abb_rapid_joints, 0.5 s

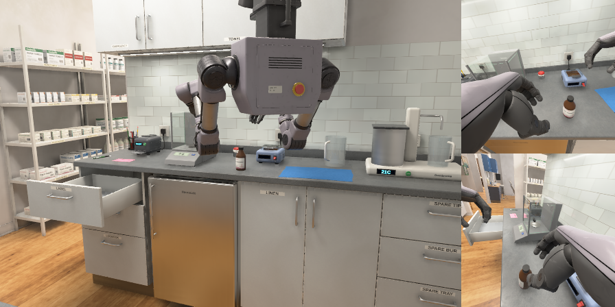R joints 29 -3 118 32 -106 13, 535 -126 1177, -8 47 -88, 95 30 8, 40, tips 15 19 124, 23 75 125, 5 74 126, -13 75 122, -34 75 109. L joints 29 -3 118 32 -107 12, 535 127 1177, -8 -47 -88, -95 30 -8, 40, tips 15 -19 124, 23 -74 125, 5 -74 126, -13 -75 122, -34 -75 109. Torso joints 576. Base. Camera -1160 511 1328, 94 -28 -18, -28 -96 -1
T_ROB_R: MoveAbsJ [28.8,-3.2,118.1,32.2,-106.4,12.5], vmax, fine, tool0;
T_ROB_R: g_MoveTo 40.3;
T_ROB_R: Set_thumb [14.6,19.2,124.2];
T_ROB_R: Set_index [23.0,74.5,125.5];
T_ROB_R: Set_middle [5.0,74.5,125.5];
T_ROB_R: Set_ring [-13.3,74.8,121.8];
T_ROB_R: Set_little [-34.0,75.3,109.4];
T_ROB_L: MoveAbsJ [28.8,-3.2,118.2,32.2,-106.7,12.5], vmax, fine, tool0;
T_ROB_L: g_MoveTo 39.7;
T_ROB_L: Set_thumb [15.2,-19.2,124.2];
T_ROB_L: Set_index [22.9,-74.0,125.3];
T_ROB_L: Set_middle [5.0,-74.0,125.5];
T_ROB_L: Set_ring [-13.2,-74.7,121.8];
T_ROB_L: Set_little [-33.9,-75.0,109.4];
Set_torso [576.0];
Set_base [0.0,0.0,0.0];

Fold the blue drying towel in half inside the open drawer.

T_ROB_R: MoveAbsJ [28.7,-3.4,118.0,32.1,-106.3,12.4], vmax, fine, tool0;
T_ROB_R: g_MoveTo 40.0;
T_ROB_R: Set_thumb [14.5,19.0,124.2];
T_ROB_R: Set_index [22.7,73.8,125.6];
T_ROB_R: Set_middle [5.0,74.6,125.6];
T_ROB_R: Set_ring [-13.5,74.6,121.8];
T_ROB_R: Set_little [-34.2,75.1,109.4];
T_ROB_L: MoveAbsJ [28.7,-3.0,118.0,32.2,-106.5,12.4], vmax, fine, tool0;
T_ROB_L: Set_thumb [15.4,-18.9,124.8];
T_ROB_L: Set_index [22.5,-73.8,125.4];
T_ROB_L: Set_middle [5.0,-73.6,124.8];
T_ROB_L: Set_ring [-13.5,-74.5,121.8];
T_ROB_L: Set_little [-34.1,-74.8,109.4];
Set_base [6.8,9.9,-1.8];
